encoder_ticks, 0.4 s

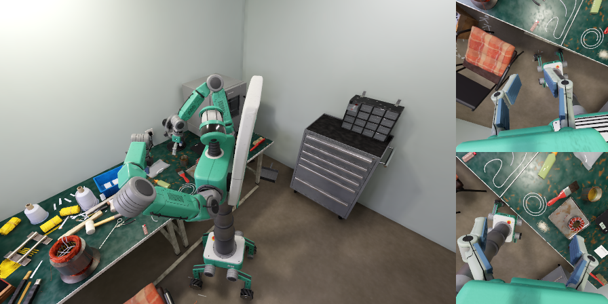R joints 170 15 21 133 -35 -38 44, 368 -228 471, 17 0 -98, 0 -100 0, 116. L joints 151 35 64 117 129 80 -111, 373 174 599, 18 0 -98, 0 -100 0, 40. Torso joints 426. Base. Camera -189 858 1351, 14 -78 -61, -98 -18 -1
3983,2219,2284,3561,1652,1618,2548,116,3772,2449,2779,3381,3520,2962,785,40,426,0,0,2048

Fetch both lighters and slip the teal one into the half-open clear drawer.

3984,2219,2284,3562,1652,1618,2549,116,3772,2450,2780,3382,3521,2962,785,40,426,14,10,2072
